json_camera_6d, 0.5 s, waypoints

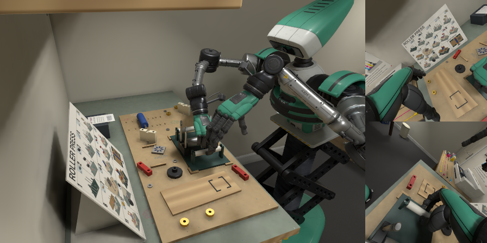R 96 107 950, -3 88 47, 35 45 -82, 14, tips 15 30 124, 24 59 125, 6 60 125, -10 43 56, -22 42 51. L 127 39 721, -1 88 48, 94 -16 31, 96, tips 15 12 123, 21 -106 124, 4 -106 125, -12 -107 122, -28 -104 102. Base. Camera 1415, 1 -88 -47
{"right": {"position": [0.096, 0.107, 0.950], "rotation": [0.938, -0.141, 0.317, 0.346, 0.450, -0.823], "gripper": 0.014, "thumb": [0.015, 0.030, 0.124], "index": [0.024, 0.059, 0.125], "middle": [0.006, 0.060, 0.125], "ring": [-0.010, 0.043, 0.056], "little": [-0.022, 0.042, 0.051]}, "left": {"position": [0.127, 0.039, 0.721], "rotation": [-0.354, -0.447, 0.822, 0.935, -0.162, 0.315], "gripper": 0.096, "thumb": [0.015, 0.012, 0.123], "index": [0.021, -0.106, 0.124], "middle": [0.004, -0.106, 0.125], "ring": [-0.012, -0.107, 0.122], "little": [-0.028, -0.104, 0.102]}, "base": [0.000, 0.000, 0.000]}

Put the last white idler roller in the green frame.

{"right": {"position": [0.096, 0.106, 0.949], "rotation": [0.938, -0.141, 0.317, 0.346, 0.450, -0.823], "gripper": 0.020, "thumb": [0.015, 0.027, 0.124], "index": [0.024, 0.062, 0.126], "middle": [0.006, 0.062, 0.125], "ring": [-0.010, 0.043, 0.056], "little": [-0.022, 0.042, 0.051]}, "left": {"position": [0.127, 0.038, 0.721], "rotation": [-0.354, -0.447, 0.822, 0.935, -0.162, 0.315], "gripper": 0.096, "thumb": [0.015, 0.012, 0.123], "index": [0.021, -0.106, 0.124], "middle": [0.004, -0.106, 0.125], "ring": [-0.012, -0.107, 0.122], "little": [-0.028, -0.104, 0.102]}, "base": [0.000, 0.000, 0.000]}
